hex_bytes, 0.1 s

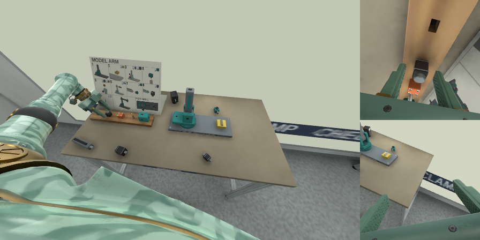R 524 227 -25, -10 50 86, 87 -38 32, 110. L -432 524 468, 44 90 -6, 14 0 99, 48. Base. Head 21 52. Camera 580, 0 79 61, 100 0 0

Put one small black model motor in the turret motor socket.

8008008008008008000008067FE8428008008008FB800800800800800
